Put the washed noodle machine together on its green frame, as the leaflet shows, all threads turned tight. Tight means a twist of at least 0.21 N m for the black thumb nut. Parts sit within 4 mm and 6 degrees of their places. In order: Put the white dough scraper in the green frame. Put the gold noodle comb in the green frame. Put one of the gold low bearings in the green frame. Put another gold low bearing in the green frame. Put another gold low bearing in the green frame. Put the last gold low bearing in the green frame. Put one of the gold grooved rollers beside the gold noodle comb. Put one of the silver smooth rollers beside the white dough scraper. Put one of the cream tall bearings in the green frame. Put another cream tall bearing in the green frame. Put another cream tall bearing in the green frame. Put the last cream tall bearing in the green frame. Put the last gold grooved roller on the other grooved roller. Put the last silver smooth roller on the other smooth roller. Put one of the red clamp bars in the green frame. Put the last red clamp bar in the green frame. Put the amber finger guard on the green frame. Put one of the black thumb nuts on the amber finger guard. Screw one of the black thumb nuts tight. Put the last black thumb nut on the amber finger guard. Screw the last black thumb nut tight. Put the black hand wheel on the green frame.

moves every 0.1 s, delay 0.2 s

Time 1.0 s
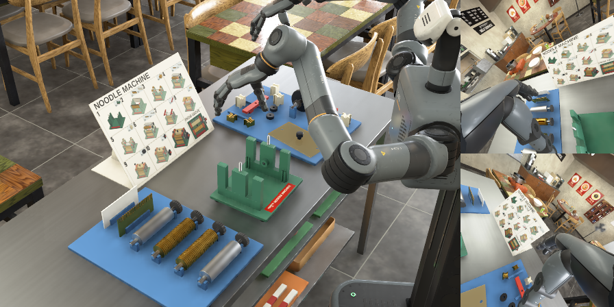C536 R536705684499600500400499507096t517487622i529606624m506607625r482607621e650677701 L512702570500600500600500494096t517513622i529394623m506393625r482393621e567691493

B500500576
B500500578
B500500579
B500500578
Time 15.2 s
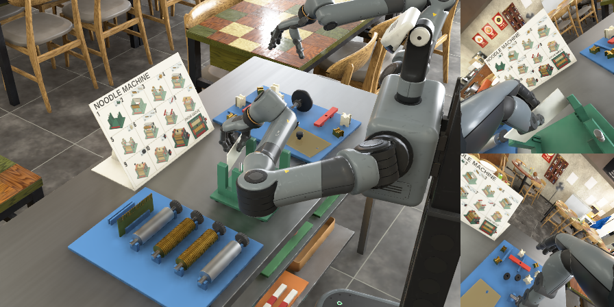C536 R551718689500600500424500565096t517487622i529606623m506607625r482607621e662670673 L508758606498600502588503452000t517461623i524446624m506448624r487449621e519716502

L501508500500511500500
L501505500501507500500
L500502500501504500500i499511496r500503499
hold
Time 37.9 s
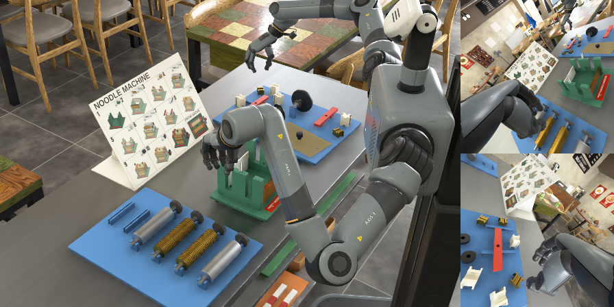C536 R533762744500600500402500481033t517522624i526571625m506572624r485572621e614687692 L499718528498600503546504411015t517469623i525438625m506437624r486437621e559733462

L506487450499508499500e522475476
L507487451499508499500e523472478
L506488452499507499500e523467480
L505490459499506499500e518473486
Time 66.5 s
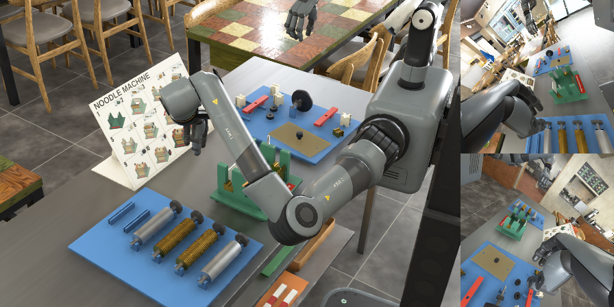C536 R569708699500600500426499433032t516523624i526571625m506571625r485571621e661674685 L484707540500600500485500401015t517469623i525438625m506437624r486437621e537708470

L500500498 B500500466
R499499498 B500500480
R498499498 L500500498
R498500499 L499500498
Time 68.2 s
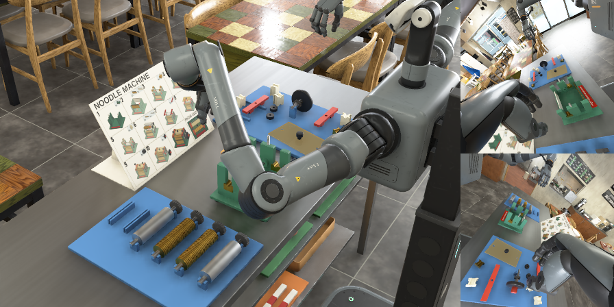C536 R587708706500600500417500444032t516523624i526571625m506571625r485571621e680674679 L490704568500600500467500406032t517477623i526429625m506429624r485429621e522707488

L536520533501506499500
L536519533501506499500
L535519533501506500500e493506513
L535520533501506500500
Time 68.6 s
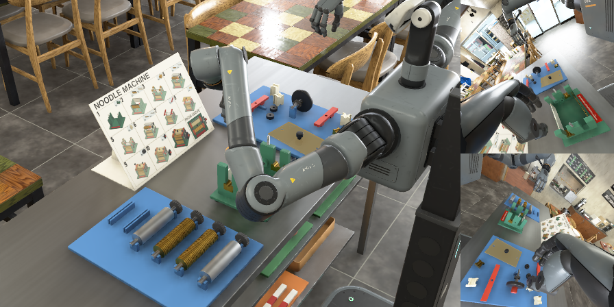C536 R587708706500600500417500444032t516523624i526571625m506571625r485571621e680674679 L506712582500600499458500409033t517478623i526429625m506428624r485428621e520712492

L536520533501507500500
L536520533501507500500
L535519533501506500500
L535519533501506500500
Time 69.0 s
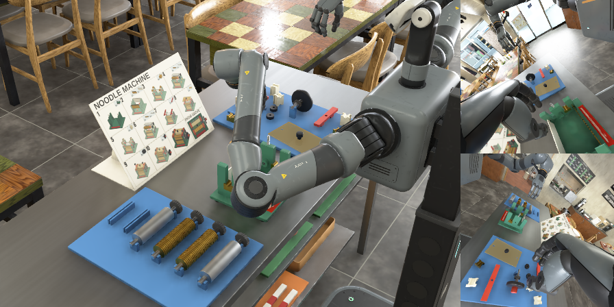C536 R587708706500600500417500444032t516523624i526571625m506571625r485571621e680674678 L522721597500600500449500414033t517478623i526429625m506428624r485428621e516715500

L536520534501507499500
L536520533501507499500
L535519533501506500500
L535519533501506500500
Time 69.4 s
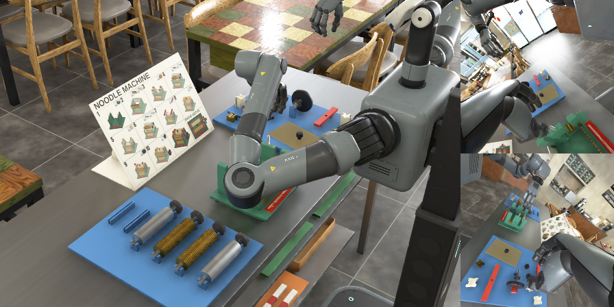C536 R587708706500600500417500444032t516523624i526571625m506571625r485571621e680674679 L538730611500600499440500420033t517478623i526429625m506428624r485428621e512720514

L535520534501506500500
L535520534501506500500
L535519533501506500500
L536520533501507500500
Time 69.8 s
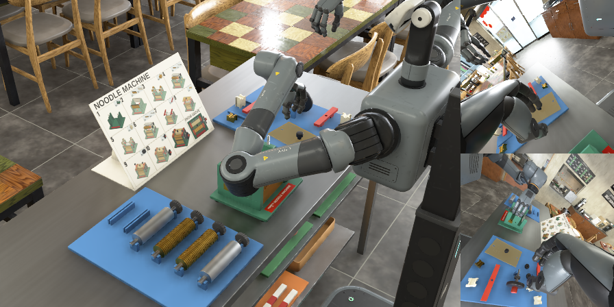C536 R587708706500600500417500444032t516523624i526571625m506571625r485571621e680674679 L553738626500600499433500426033t517478623i526429625m506428624r485428621e511724531

L535520534501507500500
L535520534501506500500
L535520534501506500500
L535520533501506500500
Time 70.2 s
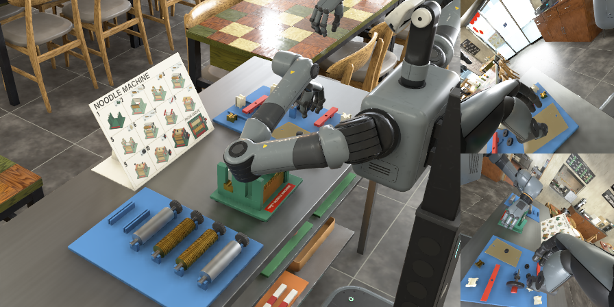C536 R587708706500600500417500444032t516523624i526571625m506571625r485571621e680674678 L569747640500600499426500433033t517478623i526429625m506428624r485428621e514727549

L535519533501506500500
L535520533501506500500
L534522533501506500500
L530528529501506500500
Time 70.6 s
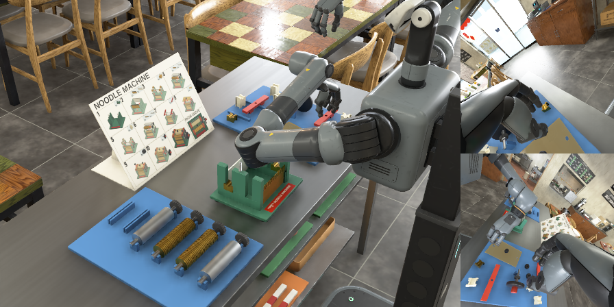C536 R587708706500600500417500444032t516523624i526571625m506571625r485571621e680674679 L585756655500600499420499441033t517478623i526429625m506428624r485428621e522729567

L524533523502504500500
L514530514502502500500
L505523506
L500513501
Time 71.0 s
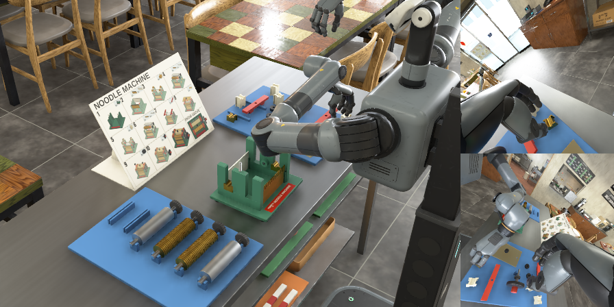C536 R588708706500600500417500444032t516523624i526571625m506571625r485571621e680674678 L598768667500600499415499448033t517478623i526429625m506428624r485428621e533731579

L499505500
hold
hold
L498509501500501500500
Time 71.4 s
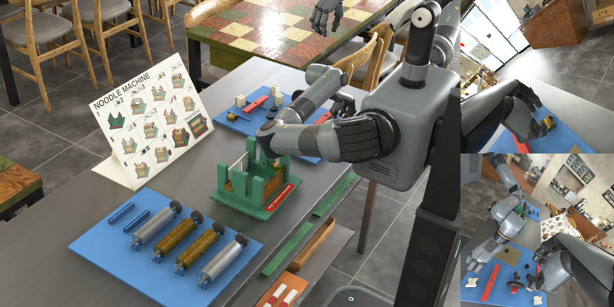C536 R587708706500600500417500444032t516523624i526571625m506571625r485571621e680674678 L599774669500600500414500448033t517478623i526429625m506428624r485428621e536733580

L496518501
L496521500500501500500
L498520500
L499518500
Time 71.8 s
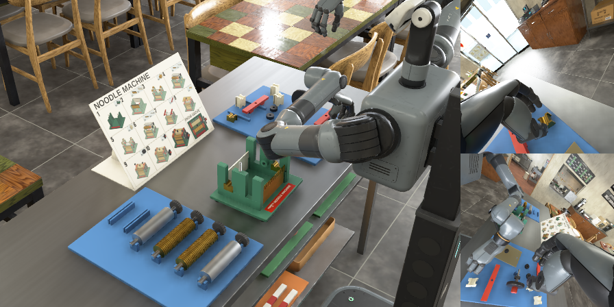C536 R588708706500600500417500444032t516523624i526571625m506571625r485571621e680674678 L598778669500600500414500449033t517478623i526429625m506428624r485428621e536735580

L500514500
L500507500
hold
hold
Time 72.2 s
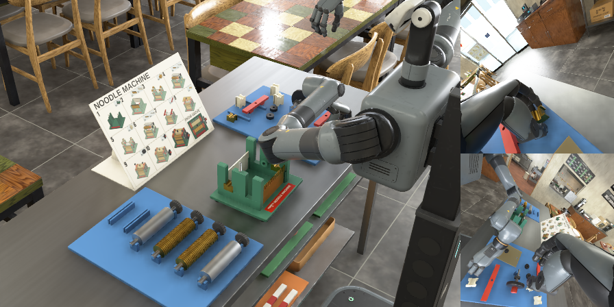C536 R587708706500600500417500444032t516523624i526571625m506571625r485571621e680674678 L598786669500600500414500449033t517478623i526429625m506428624r485428621e537737579

Lt500497500i500503500m500502500r500503500
Lt500492500i499508500m500508500r501509500
Lt500499500i500501500m500501500r500506500
Lt500496499i500502499m500500499
Lt501493498i500502499m500499499
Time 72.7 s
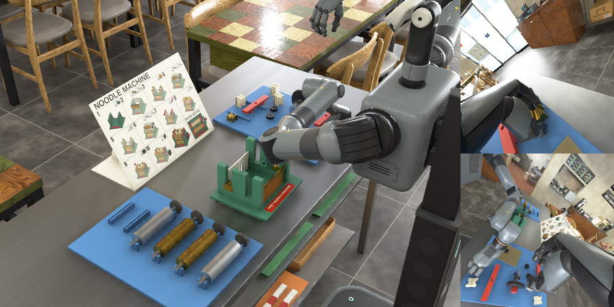C536 R587708706500600500417500444032t516523624i526571625m506571625r485571621e680674678 L598787669500600500414500449028t517475623i525431625m506431624r485431621e538738579

Lt501486497i499508498m500505499r500503500
Lt500502501i500500501m500501501
Li500498500m500498501r500501500
Lt500499500i500501500m500499500
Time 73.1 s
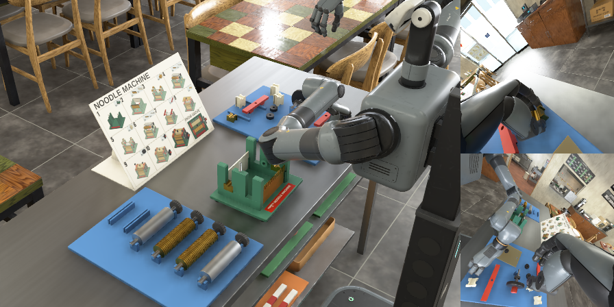C536 R587708706500600500417500444032t516523624i526571625m506571625r485571621e680674678 L598787669500600500414500449020t517470622i525434624m506432624r486435621e538738579

Lt501492498i500504499m500501499
Lt501487497i499507499m500504499r500501500
hold
L501498500i499507498
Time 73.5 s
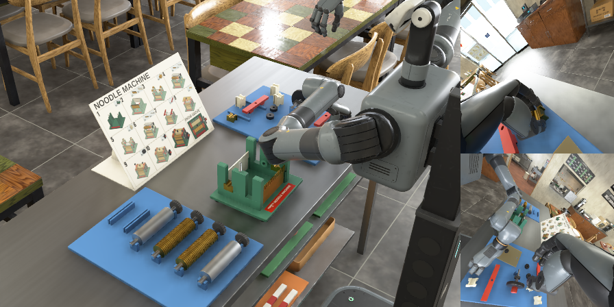C536 R587708706500600500417500444032t516523624i526571625m506571625r485571621e680674678 L598787669500600500414500449020t517470623i525434624m506432624r486436621e538738579

L501490500i499508498m500504499r500501500
L500479500r500501500
L499469500
L500462500
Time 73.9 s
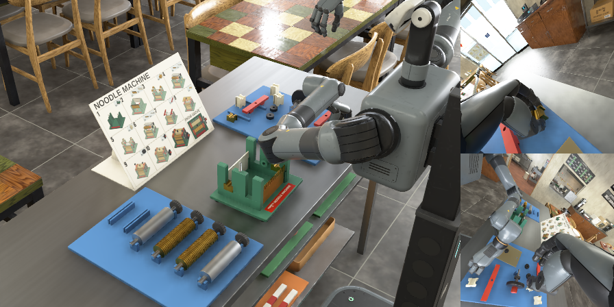C536 R587708706500600500417499444032t516523624i526571625m506571625r485571621e680674678 L598784669500600500414500449019t517469623i525434624m506433624r486438621e537737579

L500460500
L500460500e494482506
L500460500e494480507
L500459500
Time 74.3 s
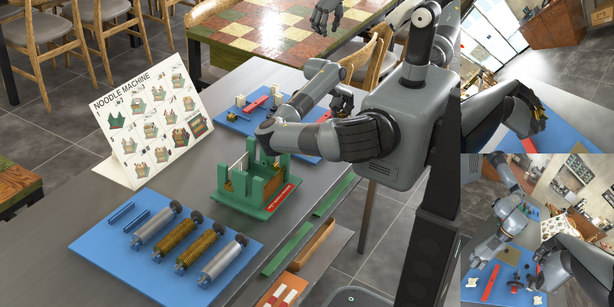C536 R587708706500600500417499444032t516523624i526571625m506571625r485571621e680674678 L598767669500600500414500449019t517469623i525435625m506433624r486439621e535732580

L500459500
L500462500
L500469499
L500477500
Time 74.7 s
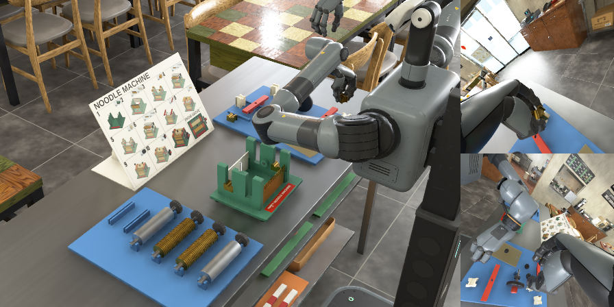C536 R587708706500600500417499444032t516523624i526571625m506571625r485571621e680674679 L598749669500600500414500449019t517469623i525435625m506433624r486439621e533723583

L500488500
L500496500
hold
hold
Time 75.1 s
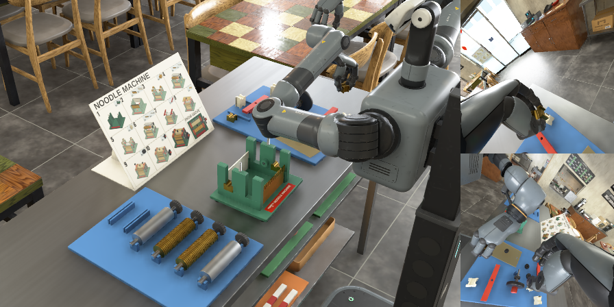C536 R587708706500600500417500444032t516523624i526571625m506571625r485571621e680674679 L598741669500600500414500449019t517469623i525435625m506433624r486439621e533719585

B500500504
B500500514
B500500529
R498500499 L498499499 B500500543
R497500498 B500500555
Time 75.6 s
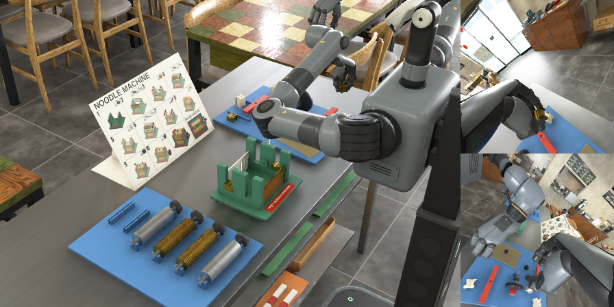C536 R584708705499600500419499442032t516523624i526571625m506571625r485571621e678674679 L596741669500600500415500447019t517469623i525435625m506433624r486439621e533719584

R497500498 B500500564
L499500499 B500500570
R500499499 B500500572
R500499499 B500500572
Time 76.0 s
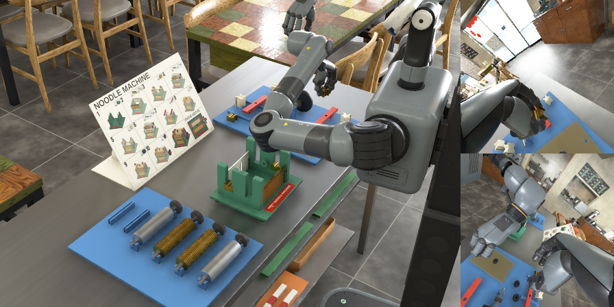C536 R560708695500600499430499429032t516523624i526571625m506571625r485571621e659674686 L577741661500600500425500433019t517469623i525435625m506433624r486439621e530719568

L500499499 B500500569
B500500563
B500500553
B500500541
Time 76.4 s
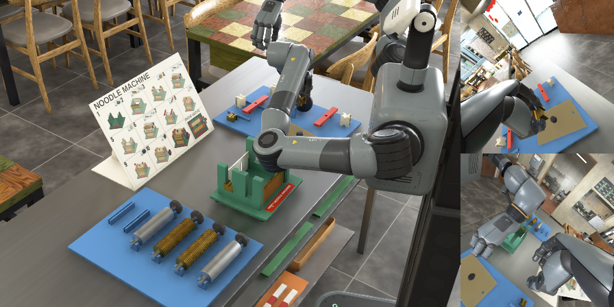C536 R533708676500600500447500415032t516523624i526571625m506571625r485571621e632674689 L557741647500600500441500419019t517469623i525435625m506433624r486439621e532719546

R502500502 L502500501 B500500527
B500500513
R502500502 L502500502
hold
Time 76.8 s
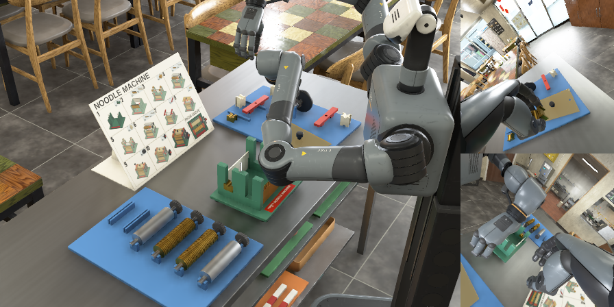C536 R521708665500600500457500410032t516523624i526571625m506571625r485571621e615674688 L549741638500600500451500413019t517469623i525435625m506433624r486439621e535719534

hold
hold
hold
L492500492500501500500t503490497m500504499
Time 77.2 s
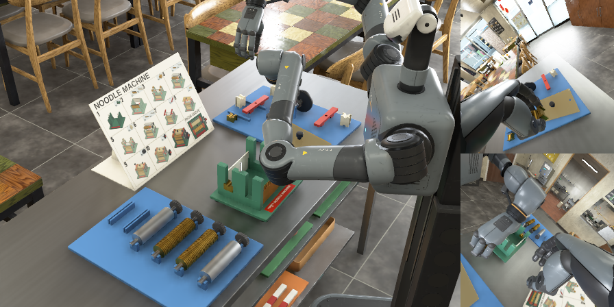C536 R522708665500600499457499410032t516523624i526571625m506571625r485571621e615674688 L549742639500600500451500413019t517469623i525435625m506433624r486439621e535719533

L482500484500502500500
L474500477500502500500
L469500472500503500500
L466502469499503499500
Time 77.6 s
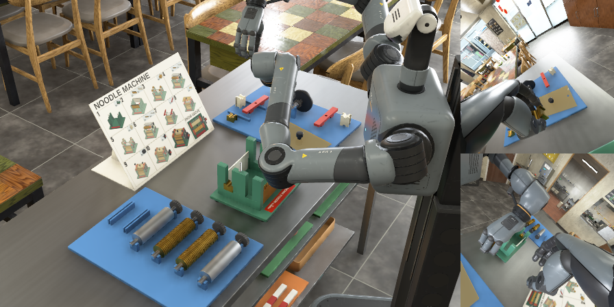C536 R522708665500600499457499410032t516523624i526571625m506571625r485571621e615674688 L544742634500600500449500414019t518469623i525434625m506433624r486439621e534719531

L467506471499503499500
L473516476
L480524482500502500500
L489524490t500490497
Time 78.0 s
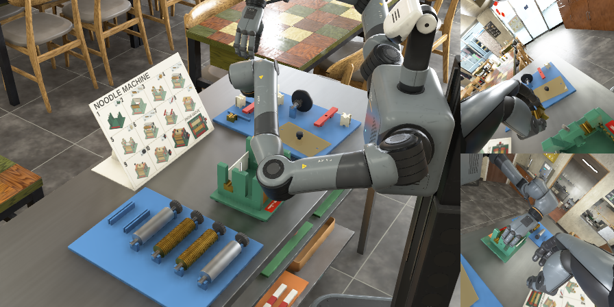C536 R521708665500600499457499410032t516523624i526571625m506571625r485571621e615674688 L529744622501600500446500416019t518469623i525434625m506434624r486439621e533721521

L496519497
L500510500
L501503500
hold
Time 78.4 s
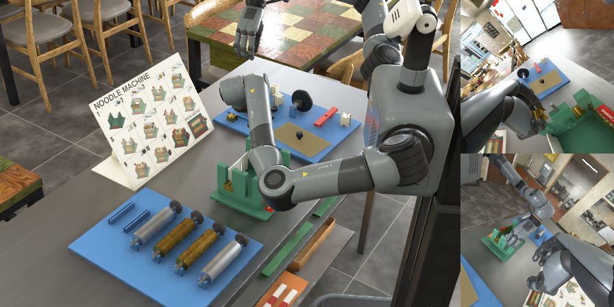C536 R521708665500600500457500410032t516523624i526571625m506571625r485571621e615674688 L525754618501600500445500417019t517469623i525435625m506433624r486439621e534725517

hold
L501500499501498501500
L502502499503497502500
L502505499503498502500
L501508499501499501500
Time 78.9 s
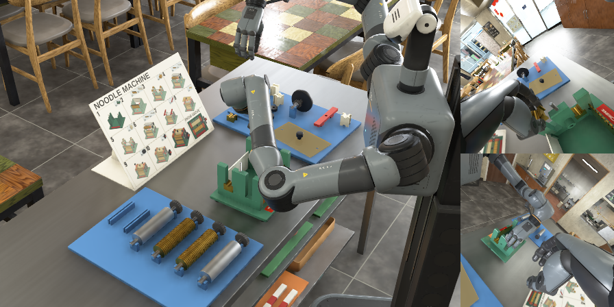C536 R521708665500600499457500410032t516523624i526571625m506571625r485571621e615674688 L525754618500600500446500416019t517469623i525435625m506433624r486439621e534726516

L501510500
L500511500
L501516501
L500520502
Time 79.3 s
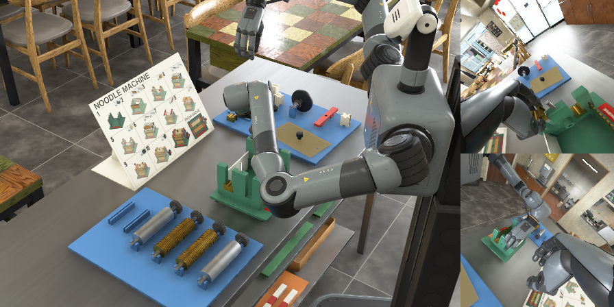C536 R521708665500600500457500410032t516523624i526571625m506571625r485571621e615674688 L526757617498600502447501415019t517470623i525435624m506434624r486439621e535729514

L501522501r500502499
L501523501
L501520501t501492498m500501500
L501519500i500501500r500501500
